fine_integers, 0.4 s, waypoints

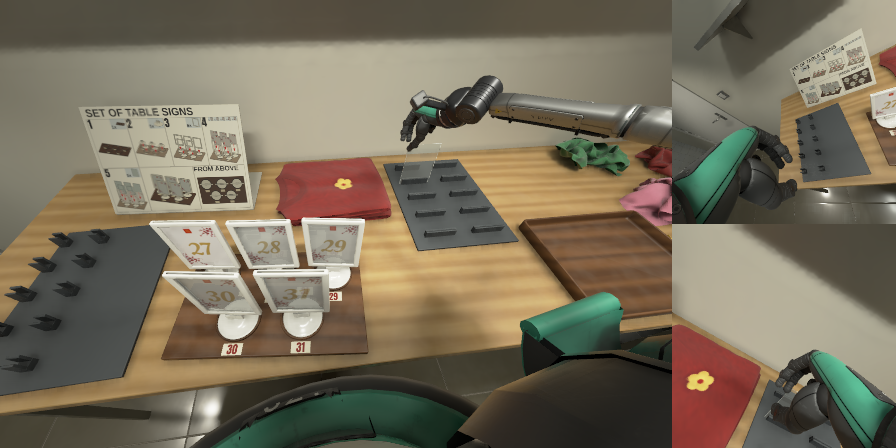R 595 -383 209, 23 12 -97, 96 -18 21, 21, tips 15 29 124, 24 65 125, 6 65 125, -10 40 66, -22 39 60. L 243 472 452, -2 0 -100, -98 -21 2, 22, tips 15 -28 124, 24 -65 125, 6 -65 125, -10 -40 66, -21 -39 60. Base. Head -17 48. Camera 89 -23 559, 62 -19 -76, -29 -96 1
59460,-38272,20890,23437,19716,3992,2129,1475,2873,12416,2380,6512,12536,624,6492,12543,-1000,4031,6580,-2153,3886,5960,24288,47201,45216,24311,-19724,-210,2182,1470,-2840,12447,2402,-6537,12530,630,-6507,12529,-995,-4012,6595,-2127,-3912,5953,0,0,0,-2923,8381

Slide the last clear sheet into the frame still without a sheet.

63564,-47847,18665,23710,19435,4120,2133,1501,2855,12394,2378,6487,12534,624,6417,12513,-1003,4037,6540,-2130,3882,5966,24285,47218,45205,24312,-19723,-218,2209,1479,-2823,12450,2420,-6555,12554,619,-6507,12524,-1009,-4067,6540,-2113,-3922,5964,-7,1,1,-2920,8380
